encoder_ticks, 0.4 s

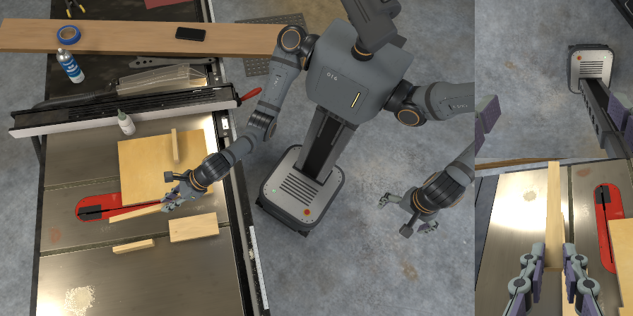R joints 53 -10 75 -34 -89 43, 732 -242 392, 59 -42 -69, -70 -70 -17, 18. L joints 4 144 112 143 -76 13, 402 339 488, 0 0 -100, 0 -100 0, 106. Torso joints 876. Camera 885 128 1460, -34 -24 -91, -58 81 0
2652,1939,2903,1662,1034,2540,18,2094,3687,3320,3675,1179,2195,106,876

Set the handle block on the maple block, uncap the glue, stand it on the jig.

2410,1970,3170,1646,1032,2483,10,2093,3688,3319,3675,1180,2194,106,876
